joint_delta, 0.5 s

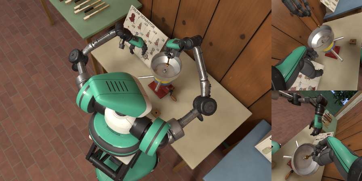R joints 105 26 -55 82 105 -94 -17, 490 -21 462, -2 0 -100, 18 98 -1, 14, tips 15 32 124, 21 61 126, 4 60 125, -13 55 121, -28 57 109. L joints 74 59 -37 111 96 -87 -11, 471 186 347, 1 0 -100, -52 86 -1, 50, tips 15 -15 125, 21 -79 125, 4 -79 125, -13 -79 121, -28 -81 109. Torso joints 214. Base. Camera -248 -277 1502, 38 25 -89, 56 -83 1

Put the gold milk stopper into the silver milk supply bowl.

R423513450534425597513486t501516495i500488496m500495498r500501500l500501500 L498501501500501501499501t500500500i500500500m500500500r500500500l500500500 B500500500
